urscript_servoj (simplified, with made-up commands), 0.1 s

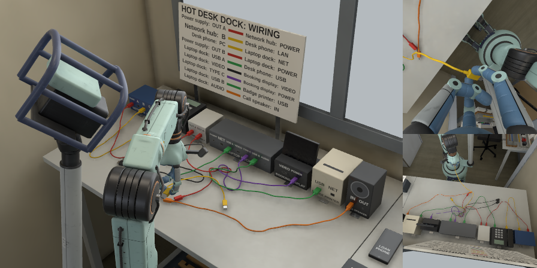R joints -31 -23 108 -3 95 -160, 222 105 224, -21 -4 -98, -96 -17 21, 21, tips 0 29 102, 13 5 147, -12 5 147. Torso joints 41. Base. Camera -510 -718 1179, 60 56 -58, 65 -76 -7
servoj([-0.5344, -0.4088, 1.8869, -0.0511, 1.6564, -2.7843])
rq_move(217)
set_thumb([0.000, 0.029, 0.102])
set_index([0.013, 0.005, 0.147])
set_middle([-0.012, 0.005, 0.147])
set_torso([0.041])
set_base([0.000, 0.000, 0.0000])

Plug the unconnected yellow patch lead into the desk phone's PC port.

servoj([-0.5376, -0.4078, 1.8864, -0.0517, 1.6564, -2.7809])
rq_move(244)
set_thumb([0.000, 0.029, 0.103])
set_index([-0.006, 0.003, 0.138])
set_middle([0.006, 0.002, 0.137])
set_base([0.000, 0.006, 0.0000])
